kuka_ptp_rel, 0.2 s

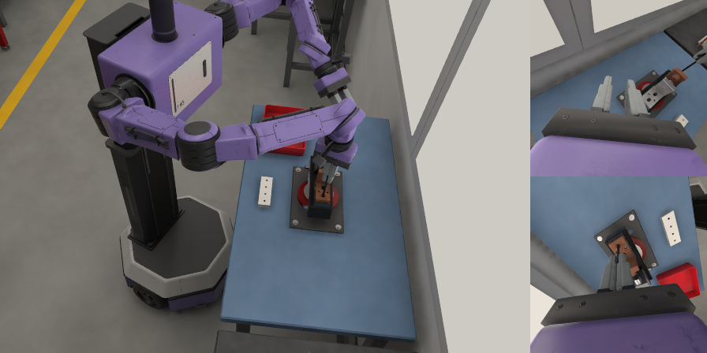R joints 105 13 81 64 -38 -111 -6, 585 -41 1064, 0 0 -100, -100 -5 0, 4. L joints 106 77 76 132 41 54 36, 537 205 1080, 76 -29 -58, -36 -93 0, 26. Torso joints 773. Base. Camera 761 -841 1980, -26 59 -76, 87 48 7

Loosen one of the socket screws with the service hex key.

R: PTP_REL {A1 -3.22, A2 0.32, A3 5.27, A4 0.21, A5 -2.80, A6 -3.95, A7 -23.06}
R: GRIP(0.4)
